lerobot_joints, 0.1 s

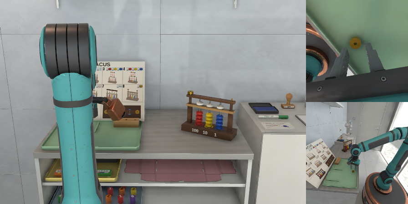R joints -25 -10 125 0 64 118, 475 195 52, 0 -1 -100, 100 -4 0, 34. Camera -658 -412 599, 91 27 -31, 28 -96 0
{"j1.pos": -25.3, "j2.pos": -9.8, "j3.pos": 125.5, "j4.pos": -0.2, "j5.pos": 64.4, "j6.pos": 117.7, "grip.pos": 31}

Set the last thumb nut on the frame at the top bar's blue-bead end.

{"j1.pos": -25.7, "j2.pos": -9.7, "j3.pos": 125.8, "j4.pos": 0.2, "j5.pos": 64.1, "j6.pos": 117.8, "grip.pos": 31}
